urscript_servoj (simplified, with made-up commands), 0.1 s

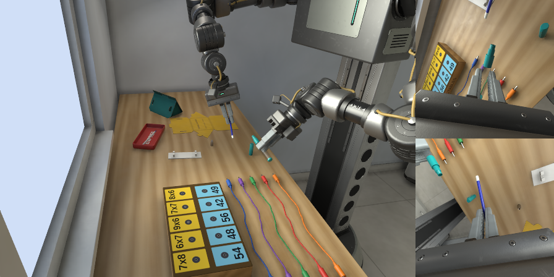R joints 79 18 -103 95 -68 6 -74, 437 -84 889, -26 19 -95, 82 -47 -32, 5. L joints 43 31 -85 125 -41 -78 -136, 414 84 863, 59 -23 -77, -80 -9 -59, 13. Torso joints 818. Base. Camera 935 707 1323, -41 -78 -48, -89 45 3
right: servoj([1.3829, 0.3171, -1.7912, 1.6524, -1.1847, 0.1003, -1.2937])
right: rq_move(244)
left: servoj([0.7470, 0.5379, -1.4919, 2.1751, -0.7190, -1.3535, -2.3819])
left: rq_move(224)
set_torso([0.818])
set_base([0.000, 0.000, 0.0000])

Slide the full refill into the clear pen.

right: servoj([1.3851, 0.3270, -1.7866, 1.6581, -1.1711, 0.1853, -1.4398])
right: rq_move(243)
left: servoj([0.7485, 0.5385, -1.4940, 2.1753, -0.7174, -1.3529, -2.3814])
left: rq_move(254)
set_base([0.000, 0.000, -0.0001])
